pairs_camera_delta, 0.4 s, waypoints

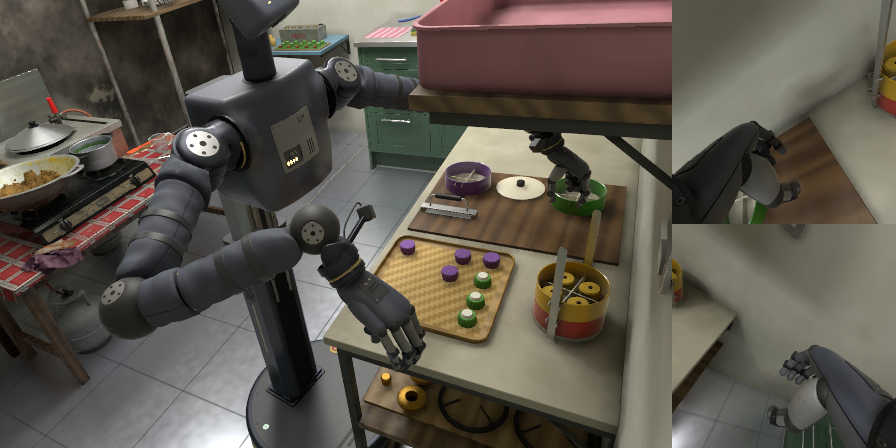R 88 186 772, 14 83 55, 79 24 -56, 47, tips 15 16 124, 21 78 125, 4 79 125, -12 79 122, -28 81 109. L 575 -60 1239, 5 85 53, -90 -19 39, 28, tips 15 -17 124, 15 -76 126, 6 -44 74, -10 -41 66, -21 -39 59. Base. Camera 833, -14 -83 -55

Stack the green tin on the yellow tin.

R: position x=+0 y=+0 z=+0 grip=+1 thumb thumb_x=+0 thumb_y=+0 thumb_z=+0 index index_x=+0 index_y=+0 index_z=+0 middle middle_x=+0 middle_y=+0 middle_z=+0 ring ring_x=+0 ring_y=+0 ring_z=+0 little little_x=+0 little_y=+0 little_z=+0 | L: position x=+72 y=-43 z=+92 rotation rx=+2.0 ry=-19.9 rz=-17.1 thumb thumb_x=+0 thumb_y=+0 thumb_z=+0 index index_x=+0 index_y=+0 index_z=+0 middle middle_x=-1 middle_y=+0 middle_z=+0 ring ring_x=+0 ring_y=+0 ring_z=+0 little little_x=+0 little_y=+0 little_z=+0 | base forward=+0 left=+0 turn_left=+0.0
